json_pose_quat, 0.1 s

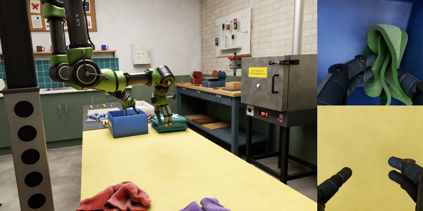R 455 -157 952, 10 -2 -99, -4 -100 2, 56, tips 0 -37 145, 12 36 147, -12 36 146. L 473 291 875, 9 -2 -100, 98 -17 9, 6, tips 0 26 143, 12 4 144, -12 2 145. Base. Camera -110 -1116 1227, 49 86 -17, 87 -50 -4
{"right": {"position": [0.455, -0.157, 0.952], "rotation": [0.011, 0.998, -0.022, 0.050], "gripper": 0.056, "thumb": [0.000, -0.037, 0.145], "index": [0.012, 0.036, 0.147], "middle": [-0.012, 0.036, 0.146]}, "left": {"position": [0.473, 0.291, 0.875], "rotation": [0.036, 0.764, 0.644, 0.028], "gripper": 0.006, "thumb": [0.000, 0.026, 0.143], "index": [0.012, 0.004, 0.144], "middle": [-0.012, 0.002, 0.145]}, "base": [0.000, 0.000, 0.000]}

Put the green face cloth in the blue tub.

{"right": {"position": [0.456, -0.157, 0.952], "middle": [-0.012, 0.036, 0.147]}, "left": {"position": [0.459, 0.293, 0.855], "rotation": [0.059, 0.761, 0.644, 0.045], "gripper": 0.000, "thumb": [0.000, 0.006, 0.136], "index": [0.012, 0.020, 0.135], "middle": [-0.012, 0.019, 0.135]}}
